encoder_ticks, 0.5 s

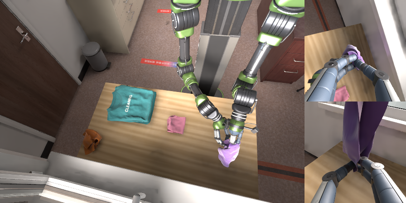R joints -28 3 103 39 -58 53, 592 96 962, 85 31 -44, 44 -87 24, 0, tips 0 -6 146, 12 3 148, -12 3 147. L joints -18 24 122 -9 -88 162, 617 108 1138, 37 21 -91, 87 -43 25, 0, tips 0 5 145, 12 -6 147, -12 -7 147. Torso joints 649. Base. Camera 881 -146 2022, -41 -20 -89, -21 97 -11
1729,2085,3218,2486,1392,2652,0,0,-6,146,12,3,148,-12,3,147,1838,2320,3431,1944,1047,3896,0,0,5,145,12,-6,147,-12,-7,147,649,0,0,2048

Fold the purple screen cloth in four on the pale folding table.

1762,2031,3323,2425,1297,2682,0,0,13,136,12,-13,140,-12,-12,140,1876,2277,3495,2084,1011,3778,0,0,-11,136,12,10,140,-12,7,141,649,0,0,2048
